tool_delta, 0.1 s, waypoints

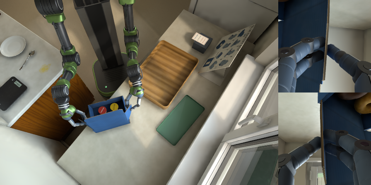R -380 1117 250, 57 74 -34, 47 4 88, 0, tips 0 -10 145, 12 6 146, -12 6 145. L -93 1120 338, -39 51 -77, 88 -3 -47, 0, tips 0 9 145, 12 -6 146, -12 -7 145. Base. Camera 2120, -3 93 37, 100 3 0

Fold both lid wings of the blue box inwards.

R496539512529488526500t500507498i500496498m500497500 L499461513465487485500t500492497i500505498m500503499 B500500500
